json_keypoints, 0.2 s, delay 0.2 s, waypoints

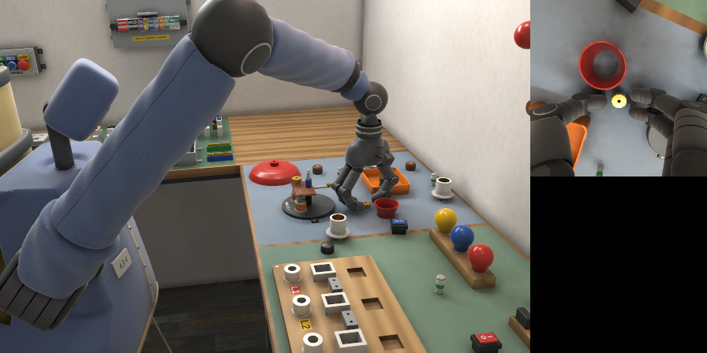R 717 118 10, 0 -1 -100, -92 -39 1, 32, tips 0 -28 158, 15 26 160, -15 27 160. Base. Camera 509 -975 571, -3 92 -40, 100 1 -4
{"arm": {"points": [717.2, 119.8, 129.9, 740.7, 128.6, 9.7, 692.7, 108.3, 10.1], "thumb": [0.0, -28.1, 158.3], "index": [15.2, 26.2, 159.8], "middle": [-15.2, 26.9, 159.6]}, "base": [0.0, 0.0, 0.000]}

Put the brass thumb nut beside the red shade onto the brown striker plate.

{"arm": {"points": [717.4, 118.9, 122.7, 741.0, 128.6, 2.6, 692.6, 108.8, 2.8], "thumb": [0.0, -28.3, 158.3], "index": [15.2, 26.3, 159.7], "middle": [-15.2, 27.0, 159.5]}, "base": [-0.8, -0.1, 0.000]}
